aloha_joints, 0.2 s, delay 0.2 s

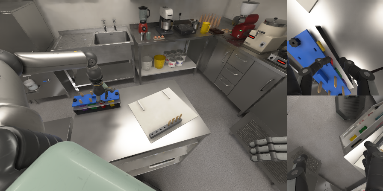R joints -17 129 29 135 -66 30 68, 378 -304 367, 0 0 -100, 0 100 0, 126, tips 0 -75 145, 23 74 147, 0 74 147, -23 74 147. L joints 105 71 -123 96 -70 0 118, 472 500 153, 2 4 -100, -100 -9 -2, 18, tips 0 19 145, 23 -102 129, 0 -17 147, -23 -102 129. Torso joints 923. Base. Head 25 47. Camera 126 35 749, 61 29 -74, 43 -90 0
[1.833, 1.247, -2.154, 1.668, -1.227, 0.002, 2.067, 0.14, 0.000, 0.019, 0.145, 0.023, -0.102, 0.129, 0.000, -0.017, 0.147, -0.023, -0.102, 0.129, -0.294, 2.255, 0.509, 2.364, -1.148, 0.525, 1.188, 1.00, 0.000, -0.075, 0.145, 0.023, 0.074, 0.147, 0.000, 0.074, 0.147, -0.023, 0.074, 0.147, 0.923, 0.000, 0.000, 0.000, 0.443, 0.824]

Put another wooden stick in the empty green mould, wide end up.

[1.801, 1.034, -2.134, 1.797, -1.196, 0.022, 1.803, 0.15, 0.000, 0.019, 0.145, 0.023, -0.102, 0.129, 0.000, -0.017, 0.147, -0.023, -0.102, 0.129, -0.294, 2.253, 0.508, 2.366, -1.147, 0.522, 1.188, 1.00, 0.000, -0.075, 0.145, 0.023, 0.074, 0.147, 0.000, 0.074, 0.147, -0.023, 0.074, 0.147, 0.924, 0.000, 0.000, 0.001, 0.441, 0.824]
